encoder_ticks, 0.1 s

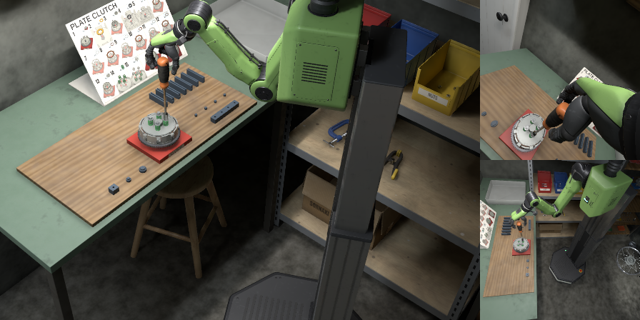R joints 16 9 125 -105 18, 498 -210 1162, 2 3 -100, 96 -28 1, 53, tips 14 12 124, 24 81 125, 6 81 125, -10 40 66. Torso joints 928. Base. Camera -8 1325 2317, 12 -72 -69, -98 -20 4
2227,2149,3475,855,2247,53,14,12,124,24,81,125,6,81,125,-10,40,66,928,0,0,2048

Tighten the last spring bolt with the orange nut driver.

2234,2139,3470,856,2133,54,14,12,124,24,81,125,6,81,125,-10,40,66,928,0,0,2048
